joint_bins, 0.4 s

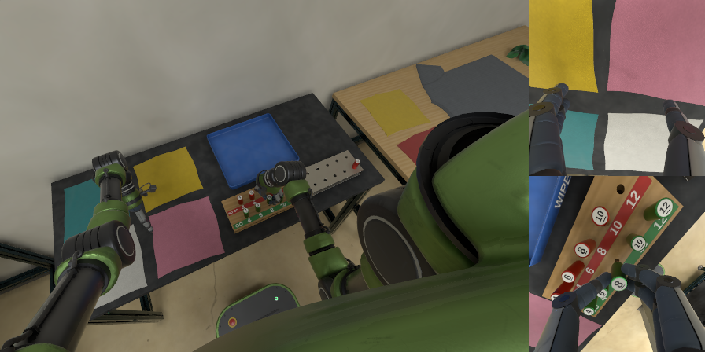R joints 7 -10 107 28 -71 132, 444 -217 99, -3 -1 -100, -78 -62 3, 12, tips 0 -15 145, 12 15 146, -12 14 147. L joints 0 39 37 0 -116 0, 600 221 85, 0 0 -100, -100 0 0, 126, tips 0 75 145, 12 -74 147, -12 -74 147. Torso joints 816. Base. Camera 95 -29 945, 45 -22 -86, -43 -90 0

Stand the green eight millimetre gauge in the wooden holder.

128 128 126 128 130 127 1 128 128 128 128 129 129 128 129 128 128 128 128 128 128 128 255 128 128 128 128 128 128 128 128 128 128 128 128 128
